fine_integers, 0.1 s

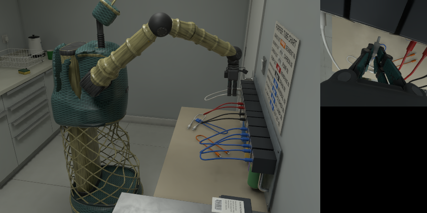R 854 -57 1062, 5 -1 -100, -5 -100 1, 13. Base. Camera 673 -1686 1688, -14 90 -41, 99 15 0
85375,-5711,106175,31303,-808,801,1288,0,0,0

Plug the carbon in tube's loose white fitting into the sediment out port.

85762,-5750,104744,31309,-848,849,0,18,0,-1
